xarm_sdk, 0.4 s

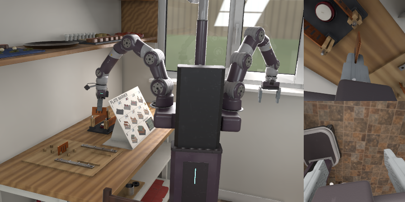R 303 -451 236, 0 0 -100, 0 -100 0, 94. L 200 574 166, -4 9 -100, -94 -33 1, 2. Base. Camera -1620 104 717, 96 8 -26, 9 -100 2
right.set_servo_cartesian([303.3, -450.8, 235.5, 180.0, 0.1, 0.0])
right.set_gripper_position(850)
left.set_servo_cartesian([200.2, 573.9, 165.6, 179.7, 5.7, -70.7])
left.set_gripper_position(17)
base.move(0.0, 0.0, 0.0)

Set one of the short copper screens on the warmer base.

right.set_servo_cartesian([303.5, -450.7, 235.5, 180.0, 0.0, 0.0])
left.set_servo_cartesian([303.7, 551.1, 178.3, 180.3, 7.2, -87.5])
left.set_gripper_position(2)
